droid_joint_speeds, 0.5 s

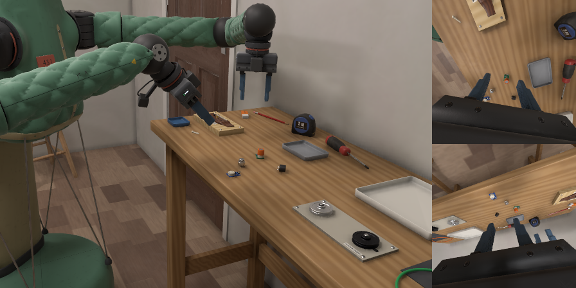R joints 77 62 -69 125 76 -62 24, 727 -198 956, 48 45 -75, -65 76 4, 40. L joints 89 29 -78 97 91 -100 -9, 792 33 959, 0 -1 -100, 97 23 0, 57. Torso joints 527. Camera 1084 -1211 1288, -29 89 -35, 95 32 3

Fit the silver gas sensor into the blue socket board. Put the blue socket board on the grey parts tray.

[0.00, -0.01, 0.00, 0.00, -0.01, 0.00, 0.01, 0.64, -0.07, -0.41, -0.06, -0.28, -0.09, 0.08, -1.21, 0.67, 0.002]
